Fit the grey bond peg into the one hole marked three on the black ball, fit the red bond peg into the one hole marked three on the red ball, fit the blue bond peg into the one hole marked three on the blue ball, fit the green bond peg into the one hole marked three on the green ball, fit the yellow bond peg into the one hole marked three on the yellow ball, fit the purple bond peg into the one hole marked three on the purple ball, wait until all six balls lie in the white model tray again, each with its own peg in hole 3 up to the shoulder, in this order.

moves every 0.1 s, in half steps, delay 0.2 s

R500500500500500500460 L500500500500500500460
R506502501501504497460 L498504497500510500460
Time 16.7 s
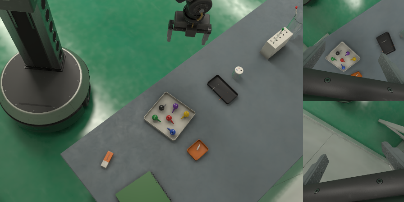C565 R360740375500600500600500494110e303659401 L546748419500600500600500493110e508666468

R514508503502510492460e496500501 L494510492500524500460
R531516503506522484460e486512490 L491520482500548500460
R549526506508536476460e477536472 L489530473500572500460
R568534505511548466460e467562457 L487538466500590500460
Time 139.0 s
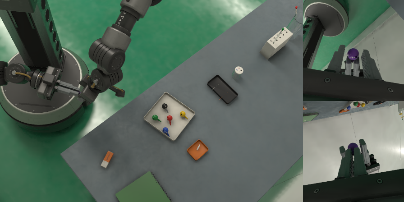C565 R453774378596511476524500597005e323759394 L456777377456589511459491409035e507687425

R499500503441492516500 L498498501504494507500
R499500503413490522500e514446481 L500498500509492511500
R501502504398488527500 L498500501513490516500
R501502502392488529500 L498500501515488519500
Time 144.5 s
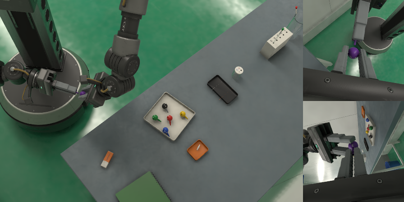C565 R451775379596511476489599500005e325745389 L455777377437576516526501596022e501679421

R508500497
R506500498
hold
hold
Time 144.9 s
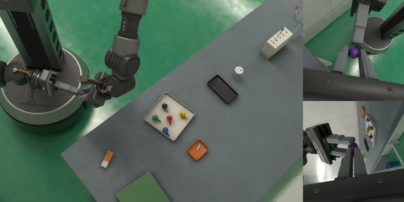C565 R453775379596511476489599500005e326745390 L456777377437576516526501597022e501679421

R508500497
R512500497
R517500496e511514509
R517500496e507518510
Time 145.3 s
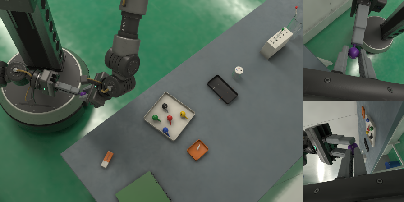C565 R453775379596511476489599500005e327746390 L456777377438576516526501597022e501679421

hold
R509500499
L491498504
hold
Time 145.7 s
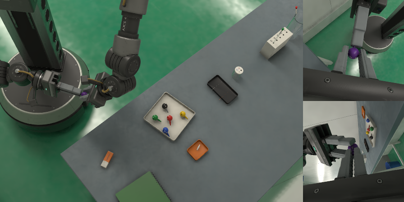C565 R455775378596511476489599500005e327748391 L457777377438577516526501597022e501679421

hold
R503500501
R498500501
R494500502
R492500503
R494500502
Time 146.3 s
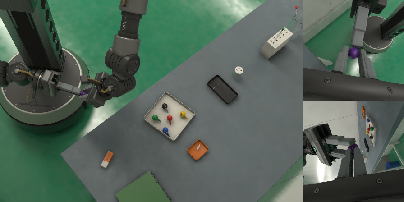C565 R454775379596511476489599500005e327748391 L456777377437576516526501597022e501679421

hold
hold
R498500501500500500514
R498500501500500500513
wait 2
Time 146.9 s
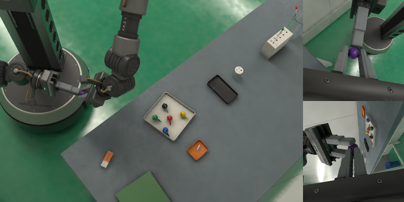C565 R453775379596511476489599500005e326748391 L455777378437576516526501596022e501679421

hold
hold
R494498502 L506500498
R485496503 L521502496
R473496506 L552510494502488496500
